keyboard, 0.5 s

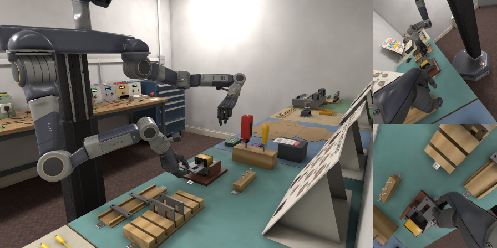R -2 396 898, 62 33 71, -6 92 -38, 0, tips 21 62 113, 21 76 127, 4 71 124, -9 33 67, -19 34 62. L 186 315 1228, -3 100 -3, 61 4 79, 15, tips 15 -26 125, 15 -68 126, 6 -43 74, -10 -40 66, -21 -39 60. Base. Camera 479, 0 25 97, 100 2 0

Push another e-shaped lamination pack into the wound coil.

R> d8 f3 w5 e1 j1 L> x1
